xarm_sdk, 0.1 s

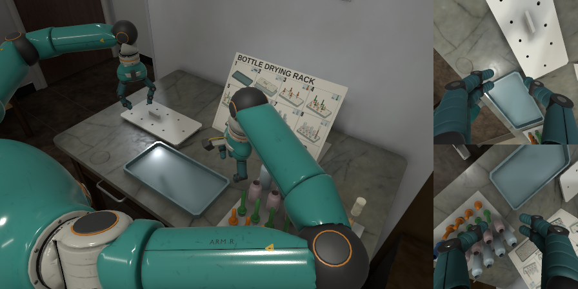R 463 -220 963, 18 24 -95, 54 78 30, 54, tips 0 -40 146, 12 31 147, -12 31 147. L 540 217 936, 0 0 -100, 83 -55 0, 50, tips 0 40 146, 12 -28 147, -12 -28 147. Base. Camera -6 -512 1508, 61 44 -66, 60 -80 1
right.set_servo_cartesian([463.3, -220.4, 962.8, 162.2, 0.6, 144.9])
right.set_gripper_position(361)
right.move_thumb(0.0, -39.6, 145.9)
right.move_index(11.5, 31.0, 146.9)
right.move_middle(-11.5, 31.0, 146.9)
left.set_servo_cartesian([539.8, 216.8, 936.3, -179.9, -0.2, 56.4])
left.set_gripper_position(340)
left.move_thumb(0.0, 39.6, 146.1)
left.move_index(11.5, -28.0, 147.0)
left.move_middle(-11.5, -28.0, 147.0)
base.move(0.0, 0.0, 0.0)

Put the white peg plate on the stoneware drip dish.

right.set_servo_cartesian([446.0, -241.9, 943.4, 171.6, 0.0, 145.0])
right.set_gripper_position(310)
right.move_thumb(0.0, -37.6, 144.9)
right.move_index(11.5, 28.0, 145.9)
right.move_middle(-11.5, 28.0, 145.9)
left.set_servo_cartesian([570.3, 232.5, 916.3, -179.9, -0.2, 65.4])
left.set_gripper_position(253)
left.move_thumb(0.0, 27.6, 146.1)
left.move_index(11.5, -25.5, 147.0)
left.move_middle(-11.5, -25.5, 147.0)
